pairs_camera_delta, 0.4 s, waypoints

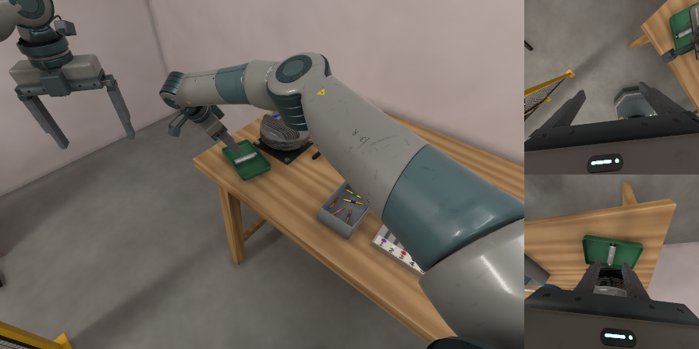R -92 -95 827, 42 41 81, -52 -62 59, 50. L -365 -83 568, 0 69 72, 97 -17 17, 128. Camera 622, 0 -69 -72

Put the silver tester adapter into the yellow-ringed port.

R: position x=+4 y=+6 z=+7 rotation rx=+0.9 ry=+1.5 rz=-1.4 grip=-4 | L: position x=+0 y=+0 z=+0 rotation rx=+0.0 ry=+0.0 rz=+0.1
